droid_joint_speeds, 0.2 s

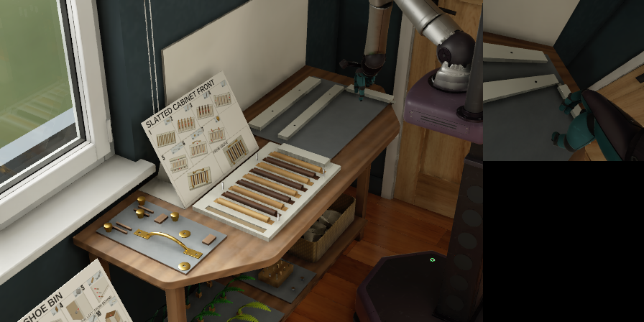R joints 19 63 -10 106 27 -24 6, 480 -269 66, 2 -1 -100, 57 -82 2, 44, tips 15 17 124, 24 76 125, 7 77 125, -10 40 66, -21 39 60. Torso joints 797. Base. Camera -543 1997 1382, 48 -69 -55, -83 -56 -1

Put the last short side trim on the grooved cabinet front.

[-0.39, 0.21, -0.60, -0.34, 0.98, 0.55, -0.02, 0.54, 0.000, 0.000, 0.000, 0.000, 0.000, 0.000, 0.000, 0.000, 0.000, 0.000, 0.000, 0.000, 0.000, 0.000, 0.000, 0.000, 0.000, 0.000, 0.00]
